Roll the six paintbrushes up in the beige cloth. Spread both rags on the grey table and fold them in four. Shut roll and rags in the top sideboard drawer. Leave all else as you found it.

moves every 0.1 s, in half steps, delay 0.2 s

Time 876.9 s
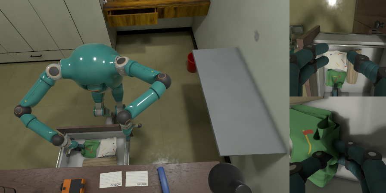C558 R367808329531595501405531496000t500487644i512500645m488501645e292728370 L466742333500600500502500400028t500523645i512478646m488478647e518684388

Rt500511495i500495497m500494496
Rt500500499i500510500m500509500
Rt500491501i500520501m500520501
Rt500489502i500521502m500521502
Rm500515501
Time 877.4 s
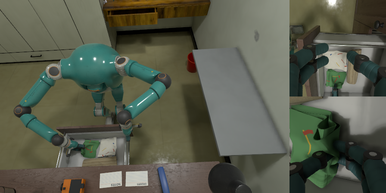C558 R366808329531595501405531496000t500487644i512503645m488503645e291727370 L466742333500600500502500400028t500523645i512478646m488478647e518684388

Rt500496501i500506501m500506501
Rt500499500m500501500
hold
hold
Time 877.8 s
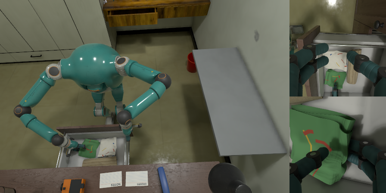C558 R366808329531595501405531496028t500477645i512522647m488522647e291727370 L466742333500600500502500400028t500523645i512478646m488478647e518684388

hold
hold
hold
R498500500
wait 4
R492500497499500508500
R485500495500500516500
R483498496500500520500
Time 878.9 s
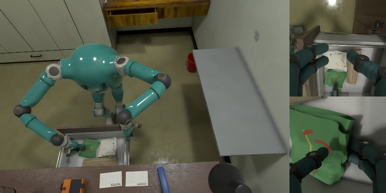C558 R366808329531595501405531496028t500477645i512522647m488522647e291727370 L466742333500600500502500400028t500523645i512478646m488478647e518684388

R483496494500500522500
R485492495500500520500
R487488495500500518500
R489486495500500516500
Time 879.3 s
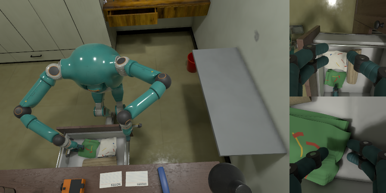C558 R362808328517599501402517496028t500477645i512522647m488522647e294726368 L466742333500600500502500400028t500523645i512478646m488478647e518684388

R493482495499500512500
R498478496499500508500
R502476498499500506500
R502476498500500504500
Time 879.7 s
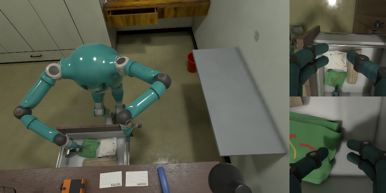C558 R360805327506600500400506496028t500477645i512522647m488522647e297723365 L466742333500600500502500400028t500523645i512478646m488478647e518684388

R504474498500500504500
R504474496
R506474495500500502500
R506474495500500502500
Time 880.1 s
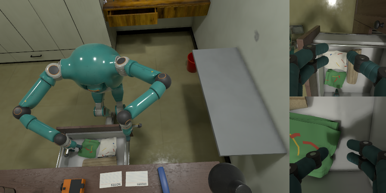C558 R360799327502600500400502496028t500477645i512522647m488522647e298720364 L466742333500600500502500400028t500523645i512478646m488478647e518684388

R508474495
R509474493
R509474493500500498500
R509474493
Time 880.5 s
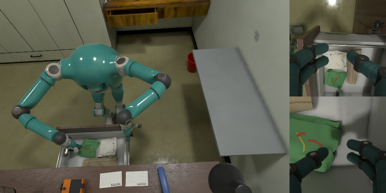C558 R361794326501600500400500496028t500477645i512522647m488522647e299718363 L466742333500600500502500400028t500523645i512478646m488478647e518684388

R509476493
R511476493502500498500e507482493
R511474493
R509474493500500498500
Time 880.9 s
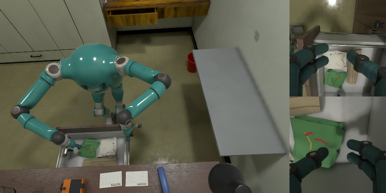C558 R364788324501600500400501496028t500477645i512522647m488522647e300715362 L466742333500600500502500400028t500523645i512478646m488478647e518684388

R510476495 L500500500
R508476495500500498500
R509476493
R509476493500500498500
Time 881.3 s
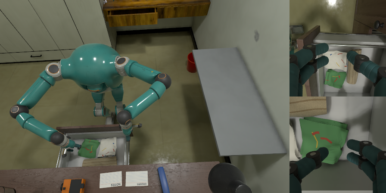C558 R366782323503600500400503496028t500477645i512522647m488522647e301712361 L466742333500600500502500400028t500523645i512478646m488478647e518684388

R509478493
R509478493500500498500
R510478495
R508480495
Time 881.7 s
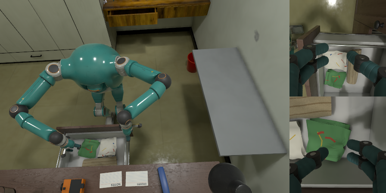C558 R368777321504600500400504496028t500477645i512522647m488522647e302710360 L466742333500600500502500400028t500523645i512478646m488478647e518684388

R507480493500500498500
R507480493
R508480495
R508482495500500498500
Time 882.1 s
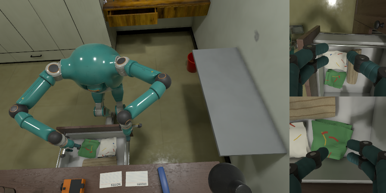C558 R370773320506600500400506496028t500477645i512522647m488522647e303708360 L466742333500600500502500400028t500523645i512478646m488478647e518684388

R508484495
R504490498
hold
hold
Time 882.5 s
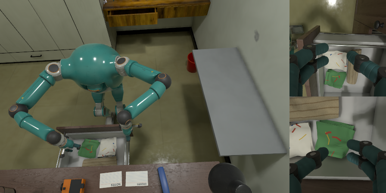C558 R371769319507600500400507496028t500477645i512522647m488522647e304707359 L466742333500600500502500400028t500523645i512478646m488478647e518684388

R501492508t500504500i500495500m500495500
R504482518496500502500t500505500i500494500
R504476522494500505500t500505500i500494500m500495500
R506474523494500505500t500505500i500494500m500494500
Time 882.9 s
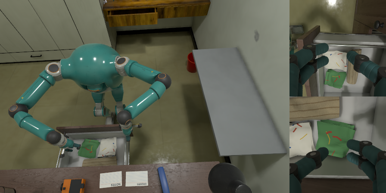C558 R372768320507600500400507496026t500477645i512521647m488521647e304706359 L466742333500600500502500400028t500523645i512478646m488478647e518684388

R506474523496498502500t500505500i500494500m500494500
R507474525496498502500t500505500i500494500m500494500
R507472525494500505500t500505500i500494500m500494500
R507470525494500505500t500505500i500494500m500494500
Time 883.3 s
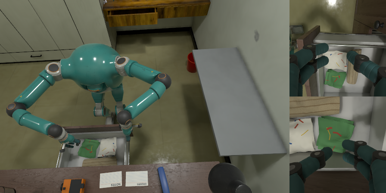C558 R373762325504600496400504496013t500484645i512514647m488514647e303703360 L466742333500600500502500400028t500523645i512478646m488478647e518684388

R507474529494498503500t500505500i500494499m500494499
R509478531494498503500t500505500m500495499
R509484533494498503500t500505500m500497500
R512490537494498501500t500503499i500497499m500497499
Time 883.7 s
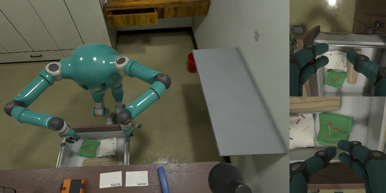C558 R374756331502600491400501495000t500490645i512507647m488507647e303700360 L466742333500600500502500400028t500523645i512478646m488478647e518684388

R512494539494498501500t500508496i500492497m500493497
R512498541494498499500t500513493i500488495m500488495
R514500543494498499500t500511494i500490496m500490496e502490500
R515502545492498499500t500504498i500496499m500497499
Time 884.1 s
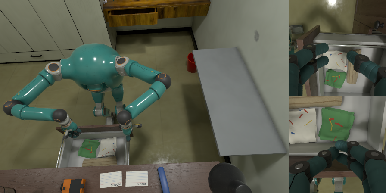C558 R377753338501599486400500493000t500494645i512504646m488504646e303698360 L466742333500600500502500400028t500523645i512478646m488478647e518684388

R515502545492498499500t500501500i500499500m500500501
R512504543494498501500t500501500i500499500m500499500
R512502541494496501500m500499500
R514504543492496499500t500502499i500500499m500499499
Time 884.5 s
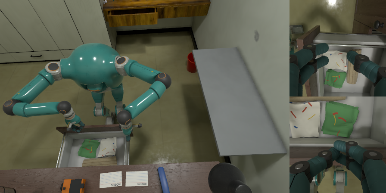C558 R380754348502598480400500492000t500495645i512502646m488503646e304697360 L466742333500600500502500400028t500523645i512478646m488478647e518683388

R512510541492496499500
R508516537494496499500
R505522534496496498500t500502499i500498499
R505526532494496499500
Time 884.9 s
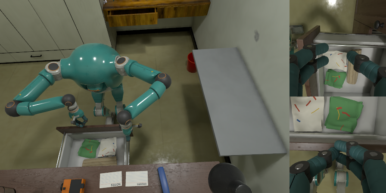C558 R383755357503597474401500489000t500494645i512503646m488503646e308697358 L466742333500600500502500400028t500523645i512478646m488478647e518683388

R505530528494496501500
R504532524494496501500e515516490
R502534518496498498500e516528496
R503532512496498498500e506576499
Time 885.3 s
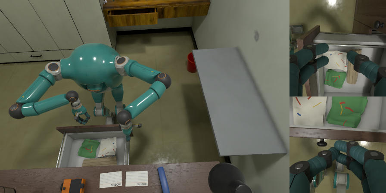C558 R384760364504595470401500486000t500494645i512503646m488503646e311701356 L466742333500600500502500400028t500523645i512478646m488478647e518683388

R503532506496498498500e503598506
R500536502496500500500e501576508
R500534496496500500500e499544508
R499534494496500498500e497526508
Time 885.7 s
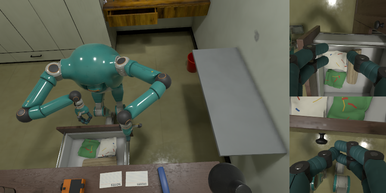C558 R385768367506594467401500484000t500494645i512503646m488503646e313715356 L466742333500600500502500400028t500523645i512478646m488478647e518684388

R499534494496500498500
R499528494496500500500 L500500500
R500518498
hold
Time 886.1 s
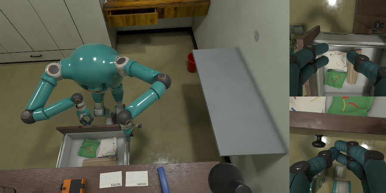C558 R384775366506593464401500484000t500494645i512503646m488503646e312723358 L466742333500600500502500400028t500523645i512478646m488478647e518684388

hold
hold
R501498492498500498500
R503498486
R502500482496500498500
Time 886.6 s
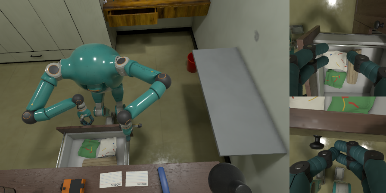C558 R384777365505593464401500484000t500494645i512503646m488503646e312724358 L466742333500600500502500400028t500523645i512478646m488478647e518684388

R500500482
R502500476494500499500i500499500
R503500468492500499500
R504498461492500497500
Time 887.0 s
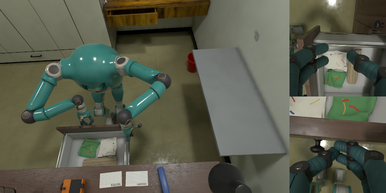C558 R384777363506592462401500484000t500494645i512502645m488503646e311724358 L466742334500600500502500400028t500523645i512478646m488478647e518684388

R504498461492502497500
R504498461492502499500
R504498461490502499500
R506498461490502497500
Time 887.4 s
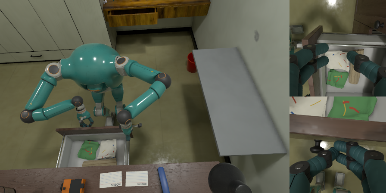C558 R385778360508591459401501483000t500494645i512502645m488503646e310723359 L466742334500600500502500400028t500523645i512478646m488478647e518684388

R504498461490502497500
R504500459490500497500
R504498459490500497500
R504498459490502497500
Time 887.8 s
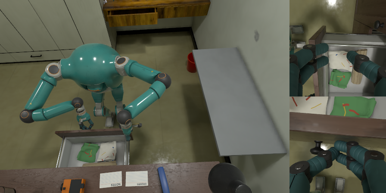C558 R385778355508589455401500484000t500494645i512503645m488503646e309723359 L466742334500600500502500400028t500523645i512478646m488478647e518684388

R506498459488502499500
R506498457488500499500
R506498457488500497500
R506498457488502497500
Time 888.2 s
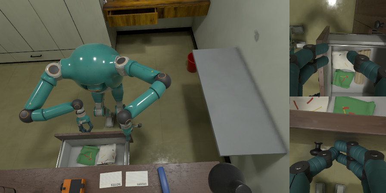C558 R385778350508586450401500484000t500494645i512503645m488503646e308723359 L466742334500600500502500400028t500523645i512478646m488478647e518684388

R506498459488502497500
R506498459488500497500
R504498457488500497500
R506498457488500497500
